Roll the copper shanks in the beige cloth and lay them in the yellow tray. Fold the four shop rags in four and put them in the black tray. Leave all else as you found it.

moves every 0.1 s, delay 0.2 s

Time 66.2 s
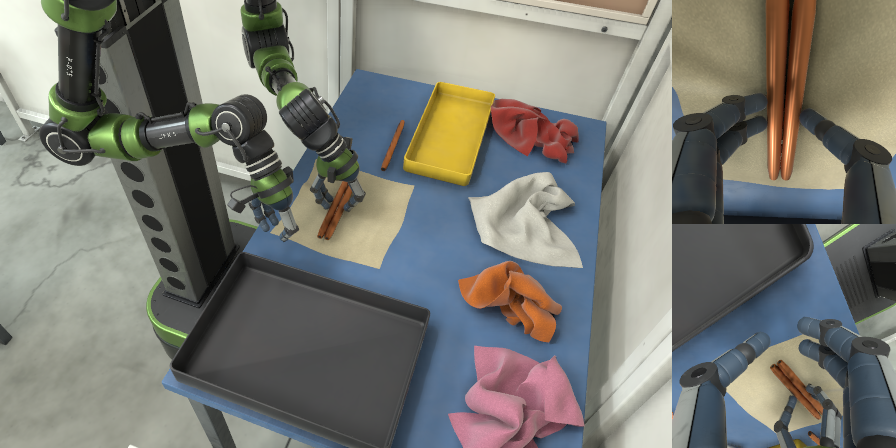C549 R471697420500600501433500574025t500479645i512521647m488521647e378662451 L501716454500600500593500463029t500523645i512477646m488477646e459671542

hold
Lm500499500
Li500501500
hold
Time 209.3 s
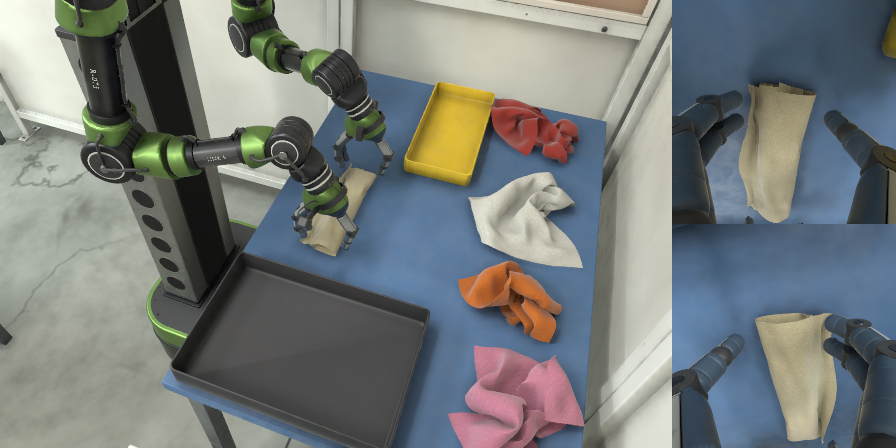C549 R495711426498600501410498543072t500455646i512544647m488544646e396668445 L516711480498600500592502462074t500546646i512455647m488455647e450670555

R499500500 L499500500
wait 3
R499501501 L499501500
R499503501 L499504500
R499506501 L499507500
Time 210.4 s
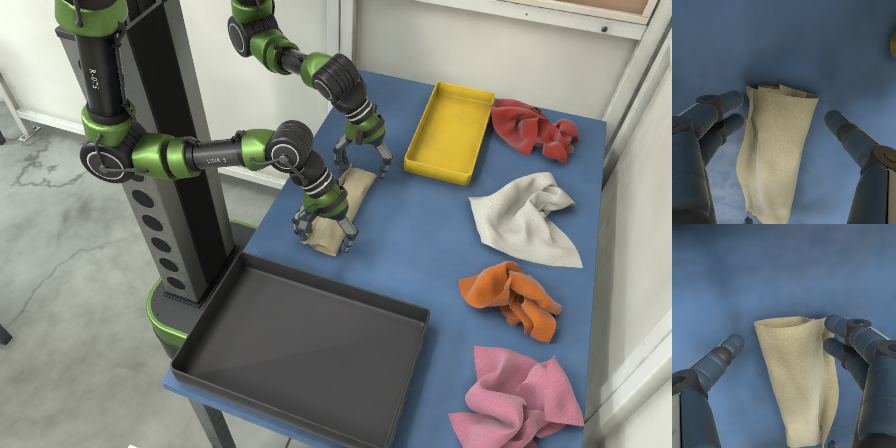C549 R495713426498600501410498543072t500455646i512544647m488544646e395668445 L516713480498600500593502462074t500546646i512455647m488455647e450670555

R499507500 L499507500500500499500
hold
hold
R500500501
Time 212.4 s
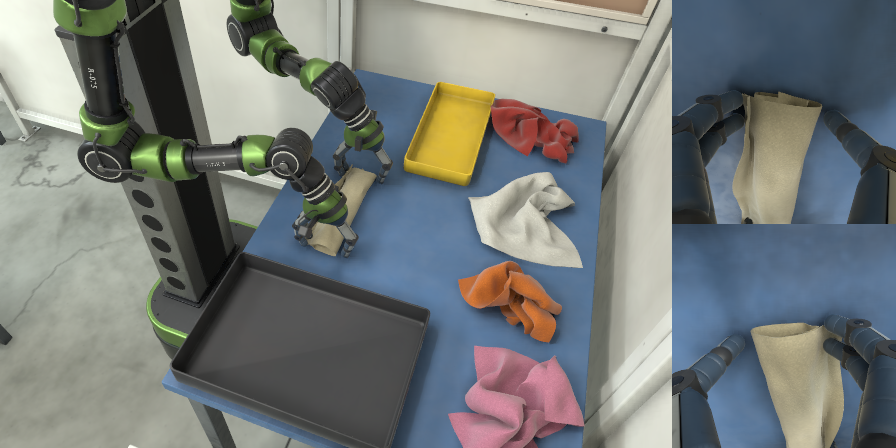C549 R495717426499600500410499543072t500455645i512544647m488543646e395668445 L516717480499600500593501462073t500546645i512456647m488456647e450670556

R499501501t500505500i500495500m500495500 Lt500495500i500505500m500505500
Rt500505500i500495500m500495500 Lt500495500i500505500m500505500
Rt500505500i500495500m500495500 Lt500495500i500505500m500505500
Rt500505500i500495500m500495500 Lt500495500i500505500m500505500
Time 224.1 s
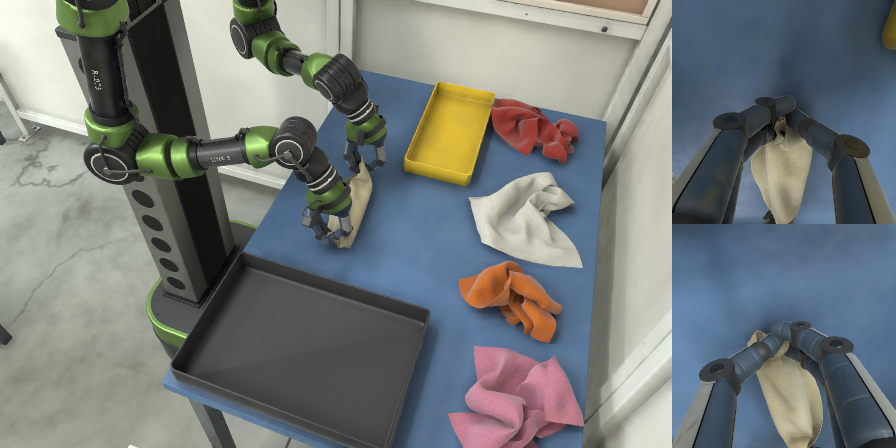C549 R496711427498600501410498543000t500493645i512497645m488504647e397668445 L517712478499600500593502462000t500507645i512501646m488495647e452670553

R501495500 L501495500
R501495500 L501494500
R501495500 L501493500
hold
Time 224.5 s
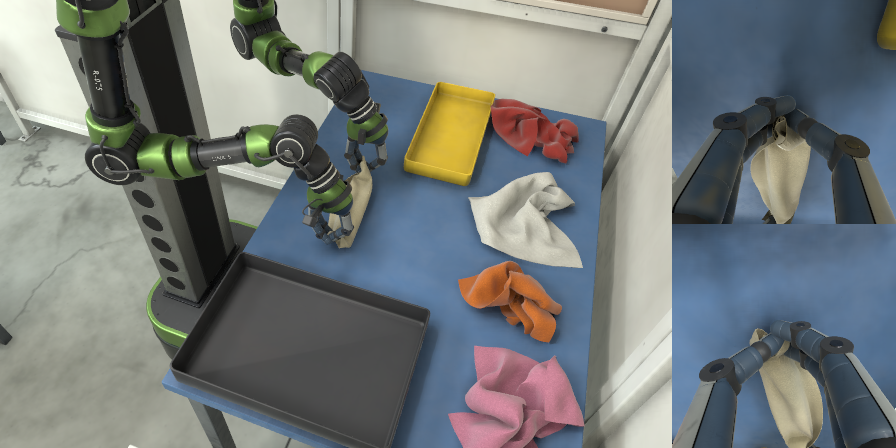C549 R497710427498600501410498543000t500493645i512497645m488504647e398669445 L517711477498600501593502462000t500507645i512501646m488495647e452670553

R500496500 L500495500
hold
hold
hold
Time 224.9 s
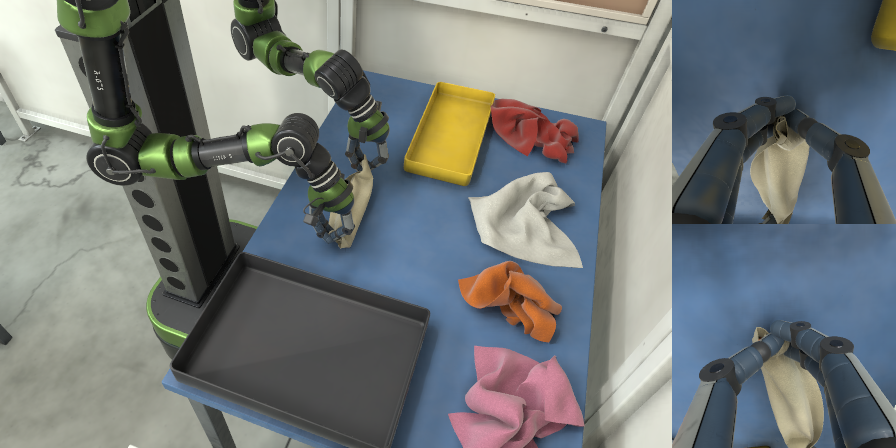C549 R497710427498600501410498543000t500493645i512497645m488504647e398669445 L518709477498600501593502462000t500507645i512501646m488495647e452670552

hold
hold
hold
hold
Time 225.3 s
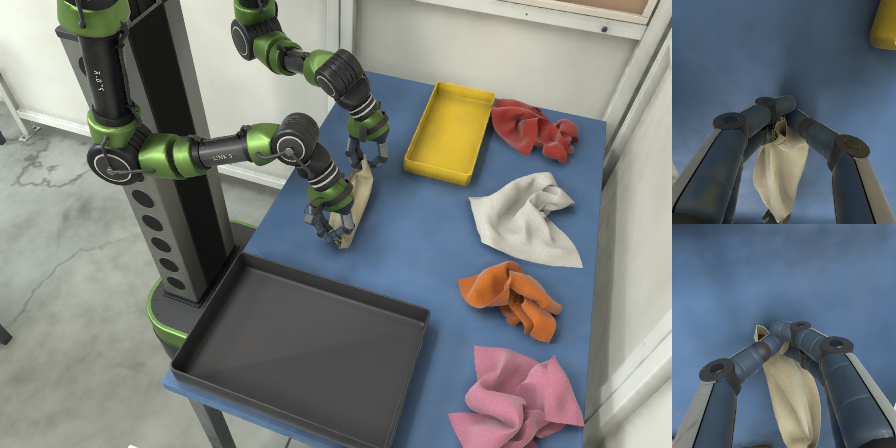C549 R497709427498600501410498543000t500493645i512497645m488504647e398669445 L518709477499600500593502462000t500507645i512501646m488495647e452670552

hold
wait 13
R499497500
R499496500
R499495500 L499497501
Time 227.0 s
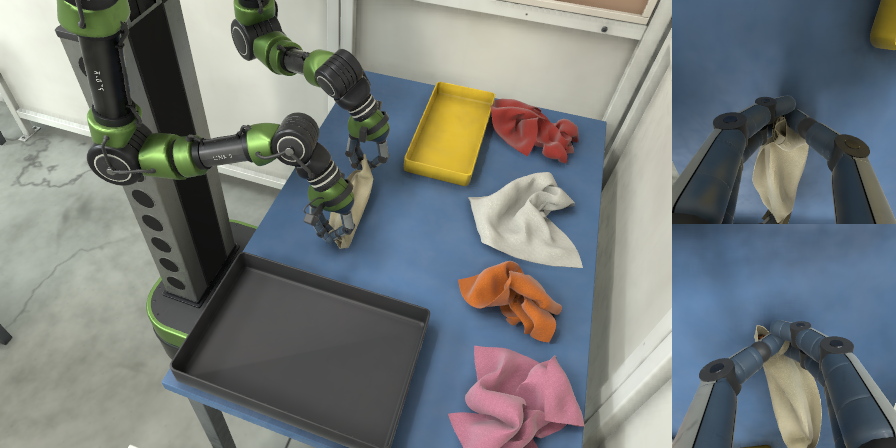C549 R497709427498600501410498543000t500493645i512497645m488504647e398669445 L518709477499600500593502462000t500507645i512501646m488495647e452670552

R500494500
R500493500 L499496501
R499492501
R499492501 L499496500
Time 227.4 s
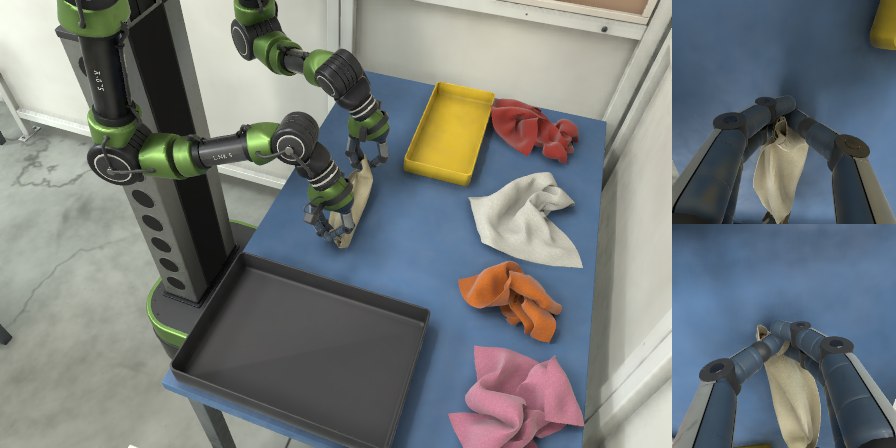C549 R497708427498600501410498543000t500493645i512497645m488504647e399669445 L518709477499600500593501462000t500507645i512501646m488495647e452670552

R499492501
R499493500 L499496500
R499493500
R499493500 L500497501
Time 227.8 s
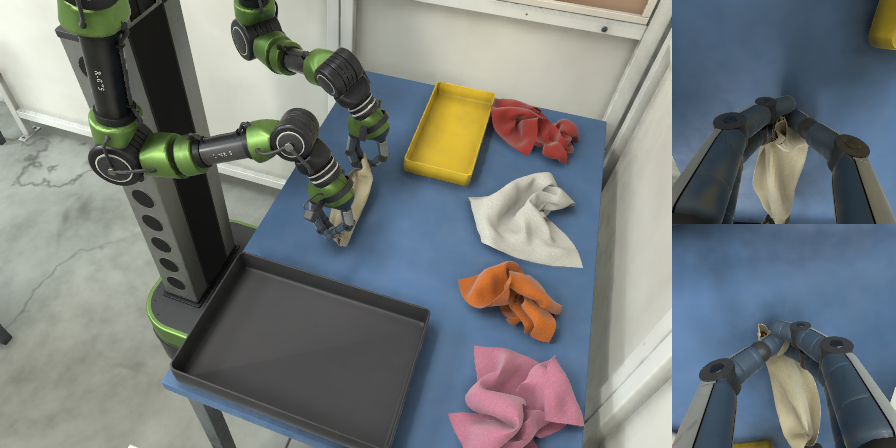C549 R497706427498600501410498543000t500493645i512497645m488504647e399669445 L518708477499600500593501462000t500507645i512501646m488495647e453670552

R499492501 L500497501
R499492501
R499492501 L499496501
R499493500
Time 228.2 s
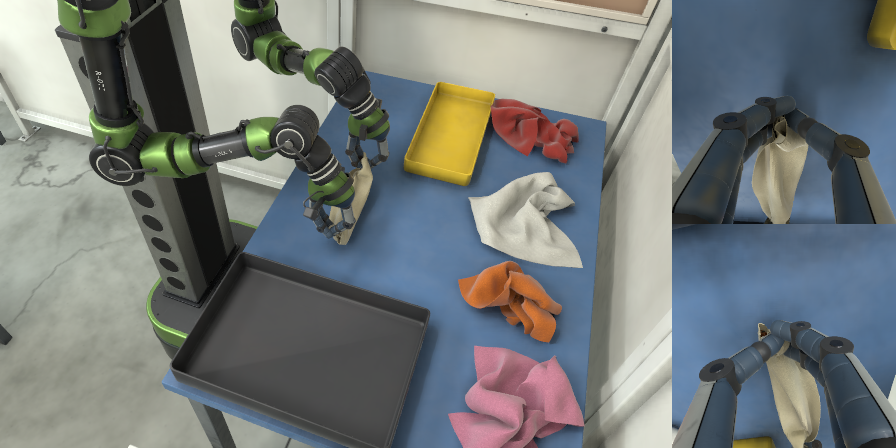C549 R498705427498600501410498543000t500493645i512497645m488504647e399669445 L518708477499600500593502462000t500507645i512501646m488495647e453670552

hold
R499496500
hold
hold
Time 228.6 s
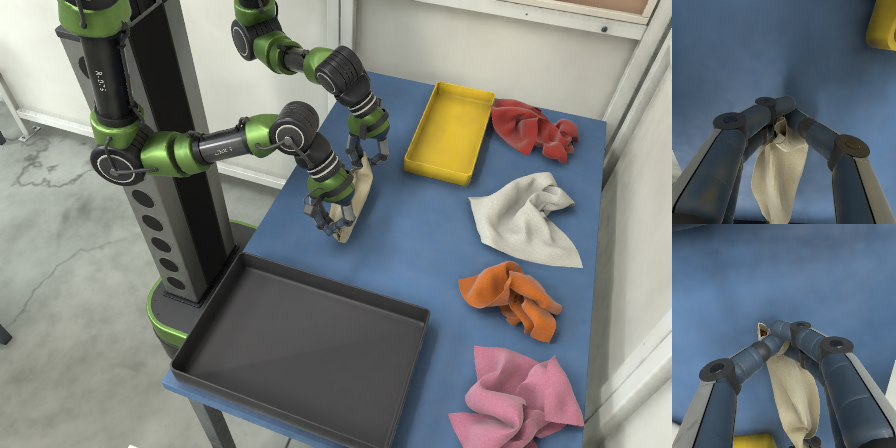C549 R497703427498600501410498543000t500493645i512497645m488504647e400669444 L518707477499600500593502462000t500507645i512501646m488495647e453670552

hold
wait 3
B500504500
B501516500
B502532500
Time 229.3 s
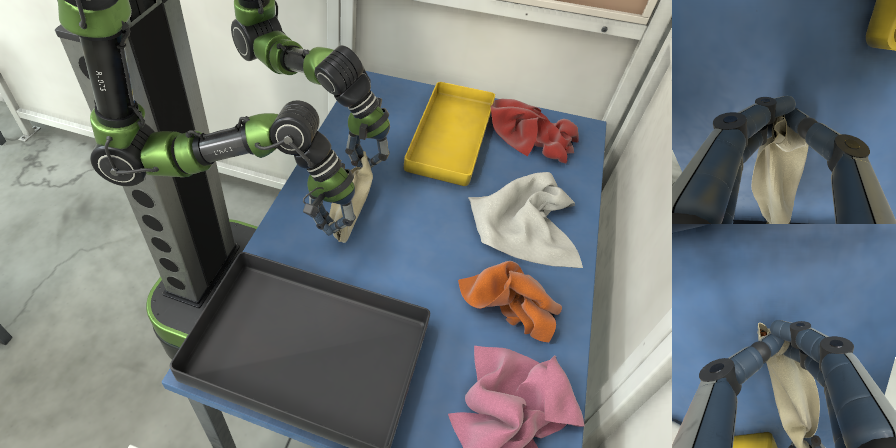C549 R497703427498600501410498543000t500493645i512497645m488504647e400669444 L518707477499600500593502462000t500507645i512501646m488495647e453670552

B503546500
B503552500
B502551500
B502542500
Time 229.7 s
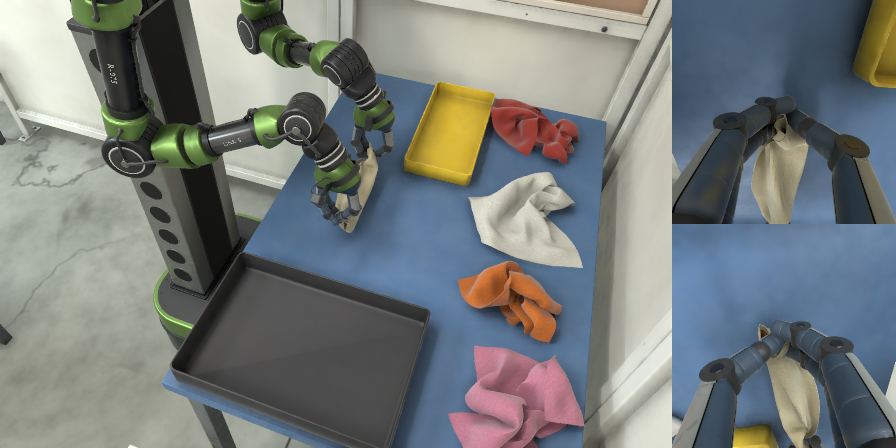C549 R502703436498600501410498543000t500493645i512497645m488504647e405669455 L522707487499600501593501462000t500507645i512501646m488495647e458670563

R496499496501500499500 B502527500
hold
hold
hold
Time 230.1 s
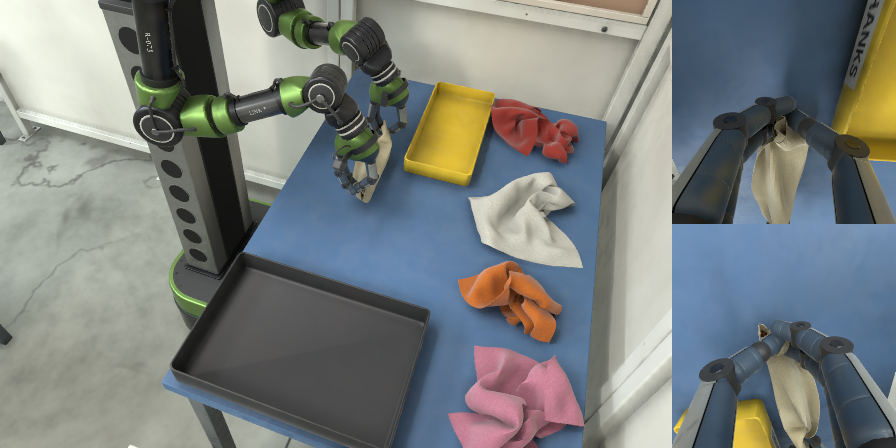C549 R511702455498600500410498543000t500493645i512497645m488504647e413669472 L531707506498600500593502462000t500507645i512501646m488495647e465670579

hold
hold
R501497504
hold
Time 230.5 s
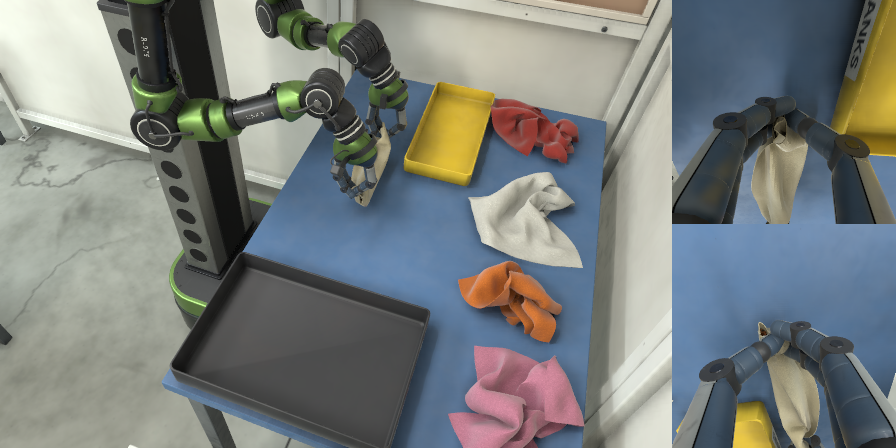C549 R510703453498600502410498543000t500493645i512497645m488504647e412669471 L530707503499600501593502462000t500507645i512501646m488495647e465670579

hold
hold
hold
hold
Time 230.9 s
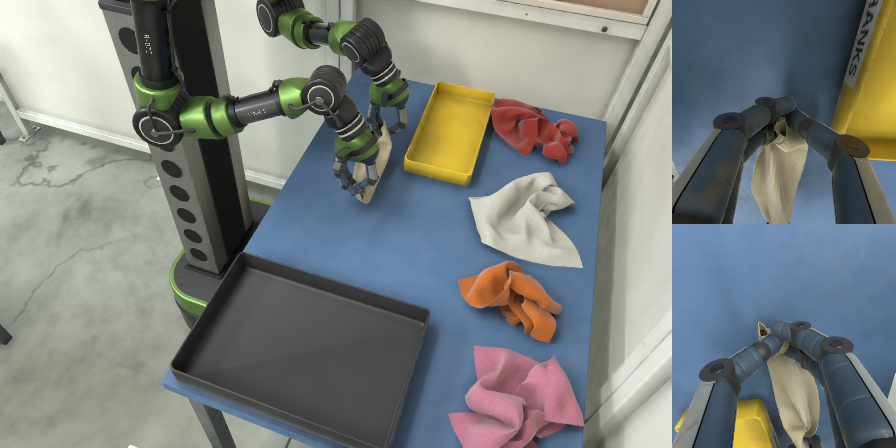C549 R510703454498600501410498543000t500493645i512497645m488504647e412669471 L530707505498600500593502462000t500507645i512501646m488495647e465670579

hold
R500497502 L500496502
R500494502 L500494502
R501490502 L501490502500499500500
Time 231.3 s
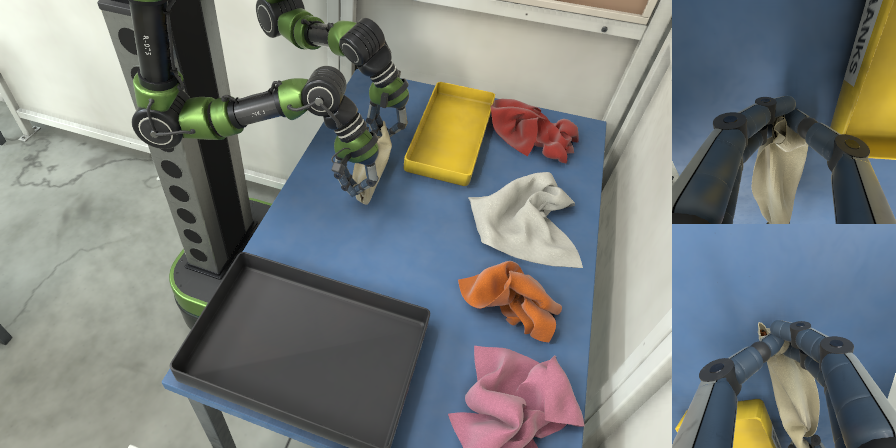C549 R510703454498600501410498543000t500493645i512497645m488504647e412669471 L530707504499600500593502462000t500507645i512501646m488495647e465670579

R501487503 L501487503
R502484504 L502485504500498500500
R504483506 L504484506500498500500
R507483507 L506484508500497500500
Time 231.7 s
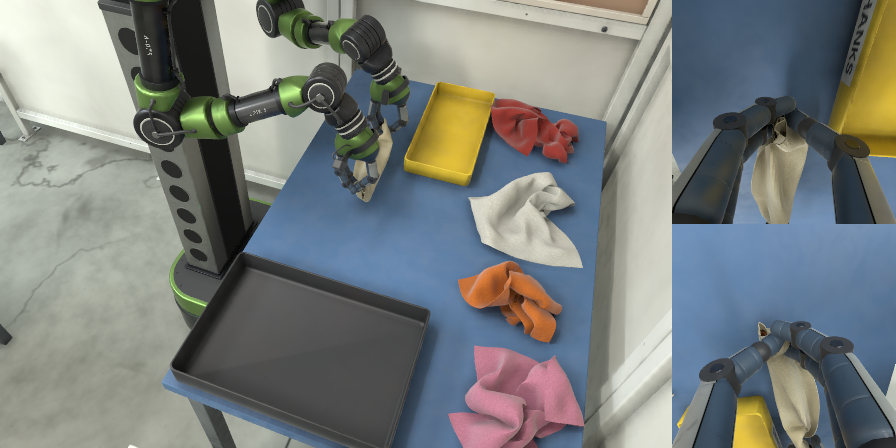C549 R511701454498600501410498543000t500493645i512497645m488504647e413669471 L531705505499600501593502463000t500507645i512501646m488495647e466670578

R510485509 L509485509500497500500
R513489511 L512488511500497500500
R516492512 L515492512
R517495513500499500500 L517495514500497500500
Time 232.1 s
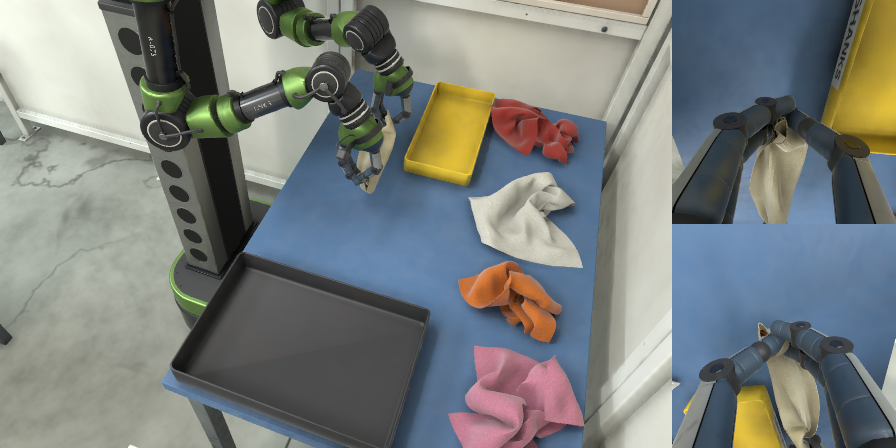C549 R513696456498600501410498543000t500493645i512497645m488504647e417670470 L533700507498600500594502465000t500507645i512502646m488495647e466670577

R519496514 L518497514
R519498514 L518498515500497499500
R519498515 L518498515500497499500
R519498514 L518498515
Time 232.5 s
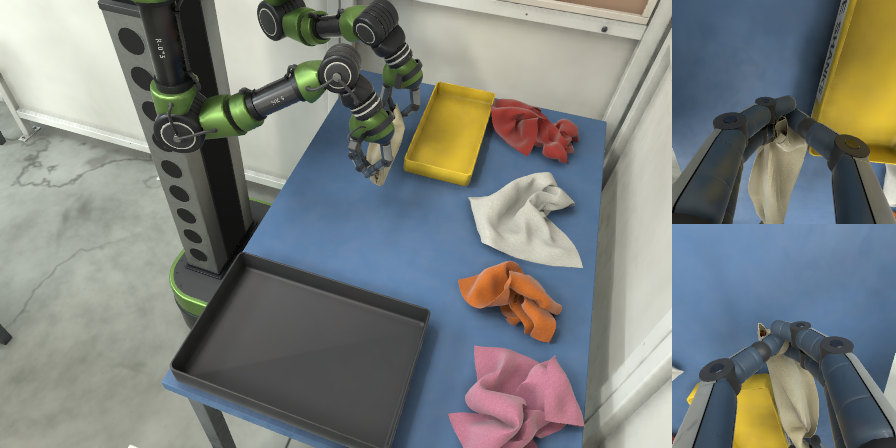C549 R518695460498600501409498542000t500493645i512497645m488504647e423670469 L538699511498600501595502468000t500507645i512502646m488495647e467670576

R519498514 L519498515500497500500
R520498514 L519498515
R520498514500499499500 L519498514500497500500
R520498514 L519498514500497499500
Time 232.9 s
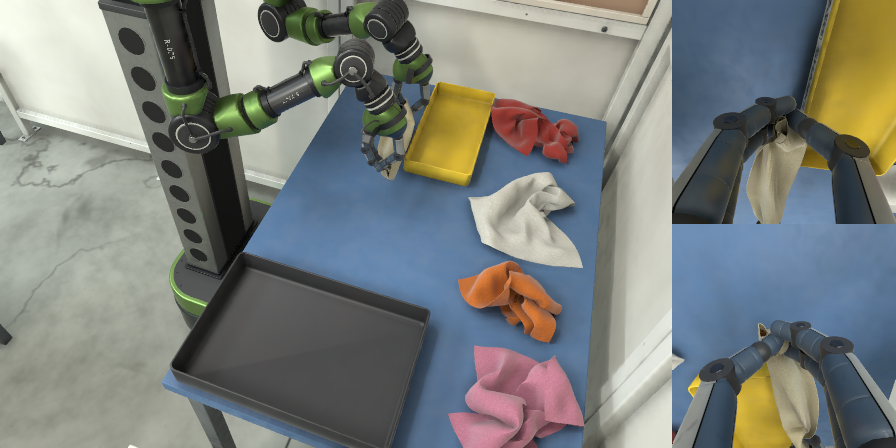C549 R525695465498600501409498542000t500493645i512497645m488504647e430671469 L544699515498600501596502471000t500507645i512502646m488495647e467671575

R519498514 L519498514500497499500
R519498514 L518498515500497499500
R519498514500499500500 L518498515
R519498514 L518499515500497500500
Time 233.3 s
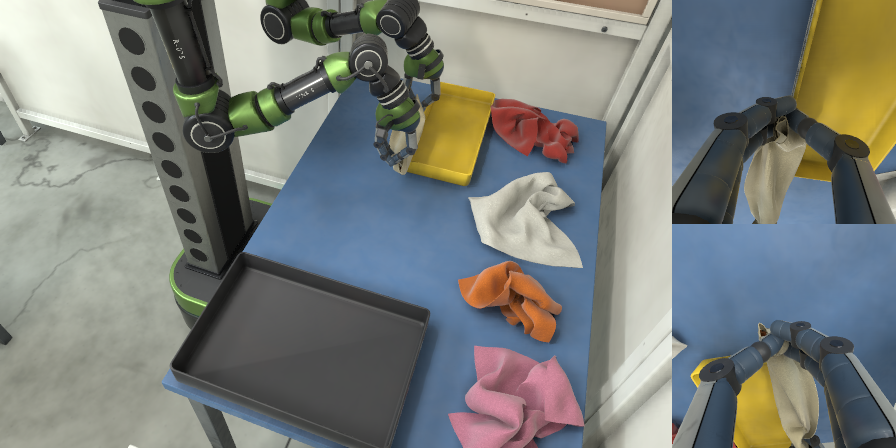C549 R532695469498600501409498541000t500493645i512497645m488504647e437670470 L551699520498600500597502474000t500507645i512502646m488495647e469671573

R519498514 L519499515
R519498514 L519498514500497500500
R520498514 L519498514500497499500
R519498514 L518498514500497499500
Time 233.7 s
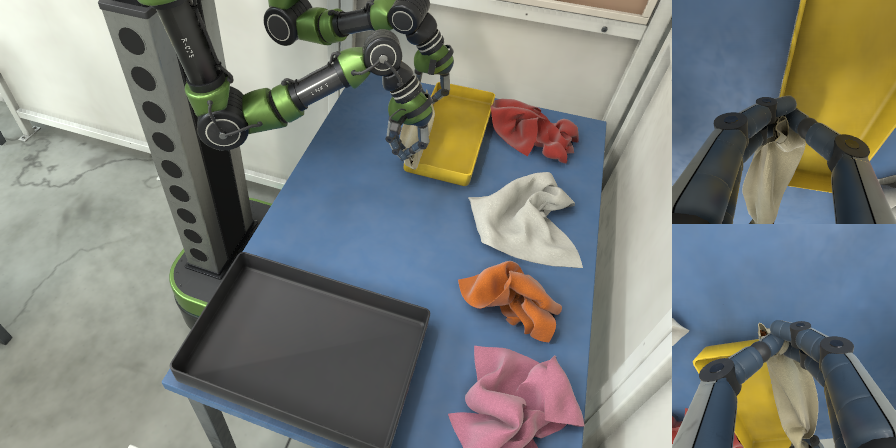C549 R539695474498600501409498541000t500493645i512497645m488504647e443670471 L557699525498600500597502477000t500507645i512502646m488495647e471671571

R519498514 L518498515500497499500
R519498514500499499500 L518498515
R520498514 L519498515500497500500
R520498513 L519498514
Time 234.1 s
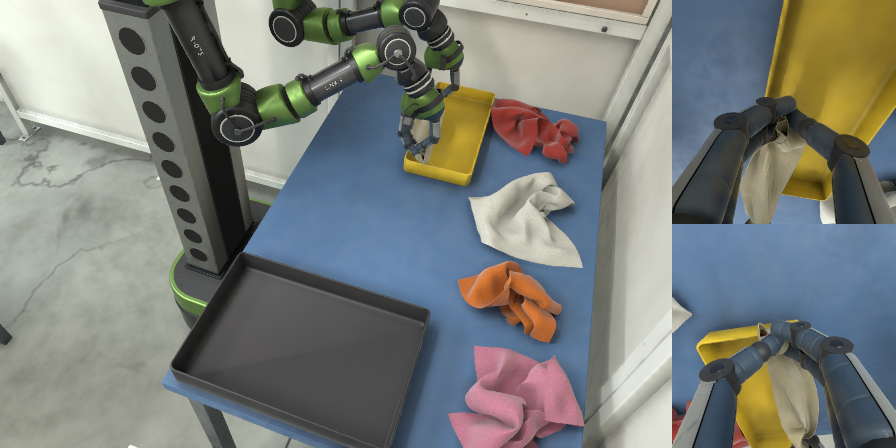C549 R545695478498600501409498541000t500493645i512497645m488504647e450668472 L564699529498600500598502480000t500507645i512502646m488495647e474671570

R519498513 L519498514500497500500
R519498513 L518498514500497499500
R518498514501499500500 L518498514500497499500
R518497513 L517498514
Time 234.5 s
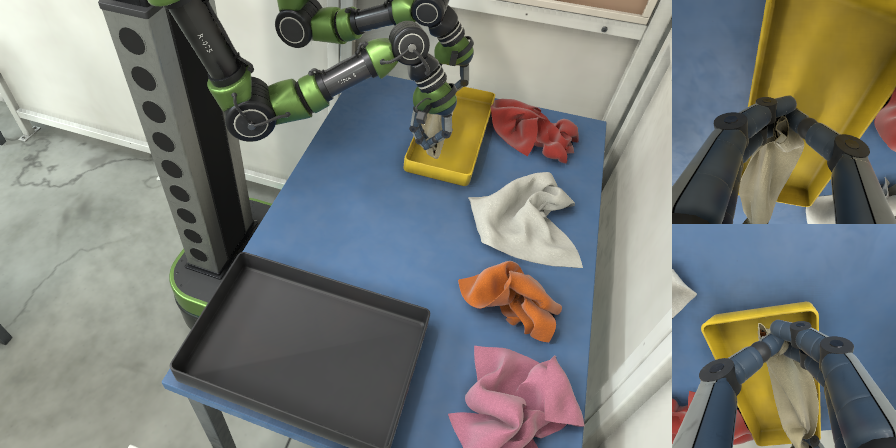C549 R552695483498600500408498540000t500493645i512497645m488504647e456667474 L570699534498600500598502483000t500507645i512502646m488495647e478670568

R517498512 L516498513500498500500
R515498510 L515497511500498499500
R513498509 L512498509500498500500
R509497507 L509498507
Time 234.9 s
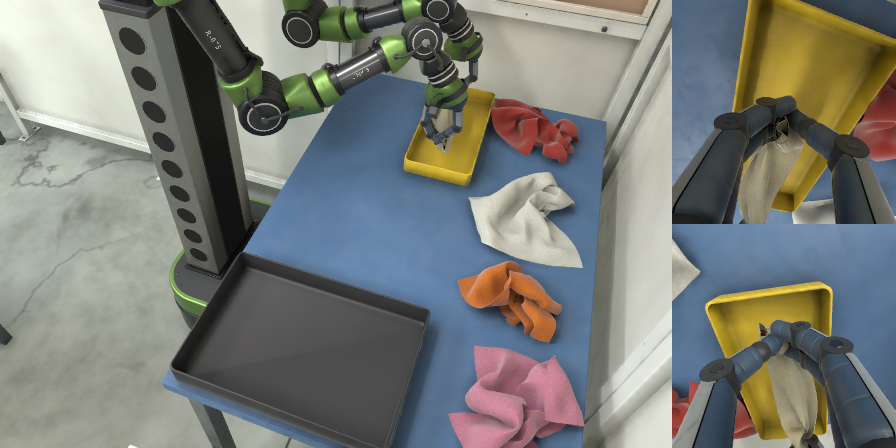C549 R559695487498600501408498539000t500493645i512497645m488504647e463664476 L577699538498600500599502485000t500507645i512502646m488495647e482670568

R506497505 L506497505
R503497503 L503498503500499499500
hold
hold
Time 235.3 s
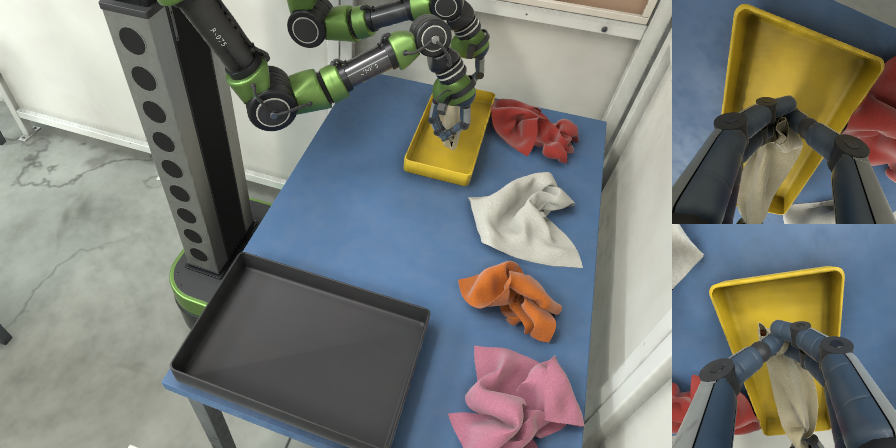C549 R563695490498600501408498539000t500493645i512497645m488504647e466663478 L581699541498600500599502487000t500507645i512502646m488495647e485669567

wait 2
L499497500500500500500
L499498500
R499499499 L499499500
R499501499 L499501499
R500503499 L500503499
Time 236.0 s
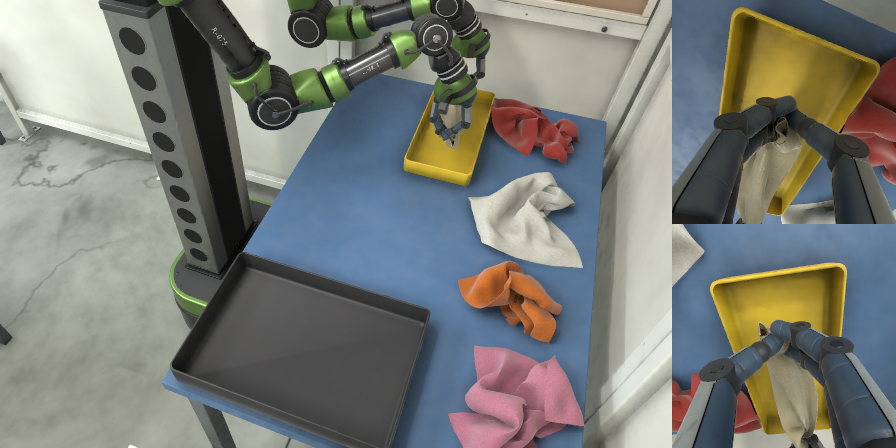C549 R563695490498600501408498539000t500493645i512497645m488504647e467663478 L581699541498600500599502487000t500507645i512502646m488495647e485669567

R500505499 L501506499
R501507498 L502508499
R501508498 L502509499
R501509498 L502510498
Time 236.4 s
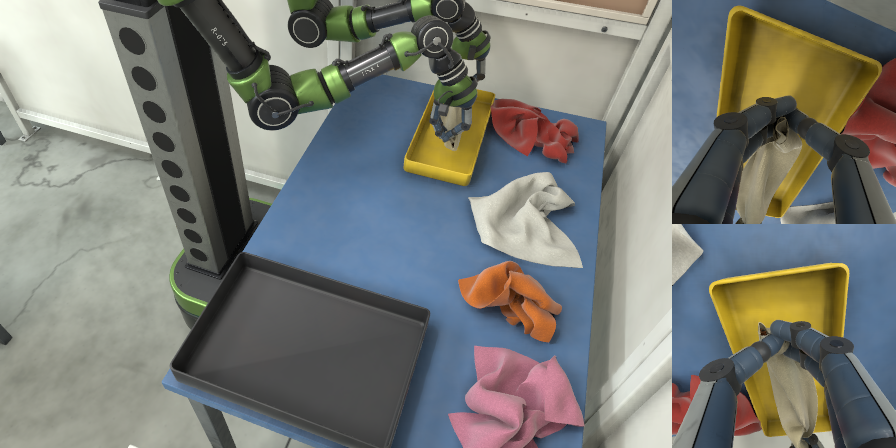C549 R564696490498600501408498539000t500493645i512497645m488504647e467663478 L581701541498600500599502487000t500507645i512502646m488495647e485669567

R501509499 L502509498
R501509499 L502510498
R501509499 L502510499
R501509498 L502510499
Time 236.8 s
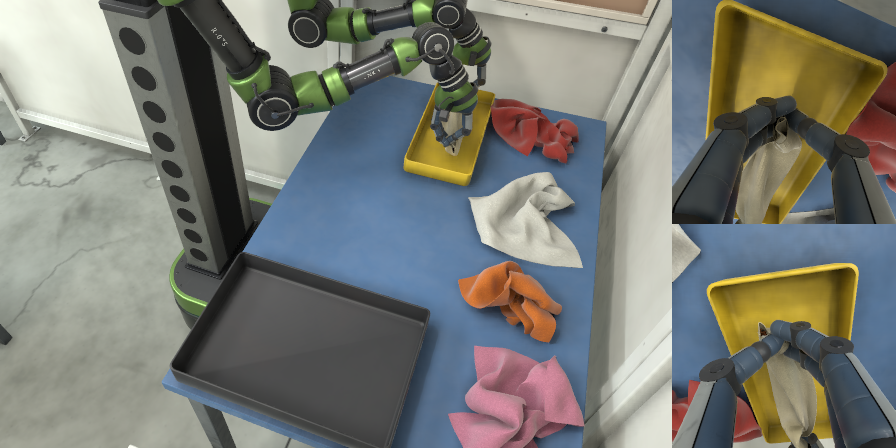C549 R564700489498600501408498539000t500493645i512497645m488504647e467663478 L583704541498600500599502487000t500507645i512502646m488495647e485669567

R501508498 L502510499
R501508498 L502509498
R500507499 L501508498
R500505499 L501506498
